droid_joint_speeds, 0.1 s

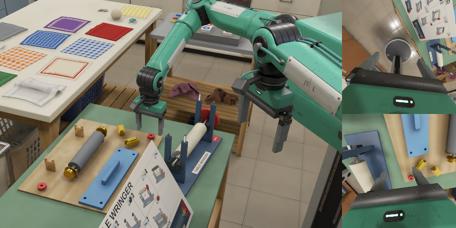R joints 55 85 -82 114 -104 68 -6, 416 -485 145, -2 0 -100, 62 -78 -1, 75. L joints 109 29 -82 118 112 -96 92, 421 56 492, 0 0 -100, 0 -100 0, 110. Torso joints 736. Base. Camera 952 572 999, -42 -72 -55, -87 48 4

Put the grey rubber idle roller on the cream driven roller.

[1.08, -0.44, -0.88, -0.89, 0.36, 0.04, -0.61, 0.32, 0.03, 0.00, 0.03, -0.03, 0.04, -0.03, -0.01, 0.00, -0.024, 0.000, 0.000, 0.00]
